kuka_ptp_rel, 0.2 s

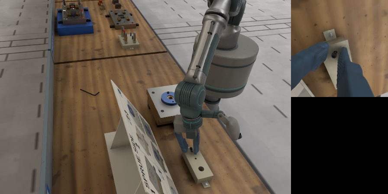R joints -47 60 72 16 51 -20, 450 527 895, -18 12 -98, -82 54 22, 22. Torso joints 263. Base. Camera 818 983 1584, -27 -73 -63, -95 31 4

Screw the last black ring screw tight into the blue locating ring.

PTP_REL {A1 -0.02, A2 0.03, A3 -0.02, A4 -0.21, A5 -0.20, A6 0.37}
GRIP(1.5)
